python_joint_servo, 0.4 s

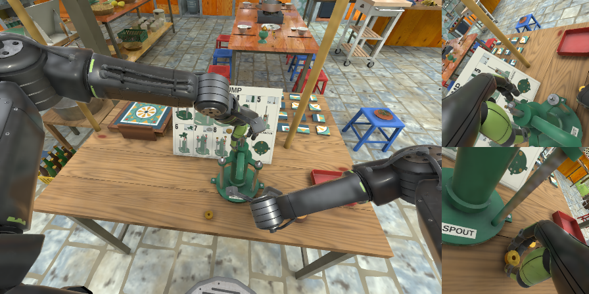R joints 79 22 -122 116 -146 88 -46, 395 -97 16, 0 -1 -100, 92 -40 0, 19, tips 14 29 124, 24 63 125, 5 63 124, -10 42 56, -22 41 51. L joints 107 27 -108 107 71 -51 54, 487 -3 237, 1 0 -100, -80 60 -1, 58, tips 15 -11 124, 24 -83 125, 6 -84 126, -10 -41 66, -22 -40 59. Torso joints 441. Base. Camera 102 11 629, 67 9 -74, 14 -99 0
right.servo_j([1.381, 0.385, -2.134, 2.018, -2.551, 1.537, -0.805])
right.gripper.move(0.019)
right.move_thumb(0.014, 0.029, 0.124)
right.move_index(0.024, 0.063, 0.125)
right.move_middle(0.005, 0.063, 0.124)
right.move_ring(-0.010, 0.042, 0.056)
right.move_little(-0.022, 0.041, 0.051)
left.servo_j([1.866, 0.463, -1.882, 1.864, 1.239, -0.882, 0.945])
left.gripper.move(0.058)
left.move_thumb(0.015, -0.011, 0.124)
left.move_index(0.024, -0.083, 0.125)
left.move_middle(0.006, -0.084, 0.126)
left.move_ring(-0.010, -0.041, 0.066)
left.move_little(-0.022, -0.040, 0.059)
torso.move(0.441)
base.move(0.000, 0.000, 0.000)

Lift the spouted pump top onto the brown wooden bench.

right.servo_j([1.378, 0.383, -2.135, 2.012, -2.550, 1.534, -0.806])
right.gripper.move(0.004)
right.move_thumb(0.018, 0.055, 0.114)
right.move_index(0.021, 0.048, 0.120)
right.move_middle(0.006, 0.052, 0.120)
right.move_ring(-0.011, 0.042, 0.056)
right.move_little(-0.021, 0.041, 0.051)
left.servo_j([1.844, 0.475, -1.888, 1.870, 1.211, -0.863, 0.951])
left.gripper.move(0.047)
left.move_thumb(0.015, -0.018, 0.124)
left.move_index(0.024, -0.078, 0.125)
left.move_middle(0.006, -0.079, 0.126)
left.move_little(-0.021, -0.040, 0.058)
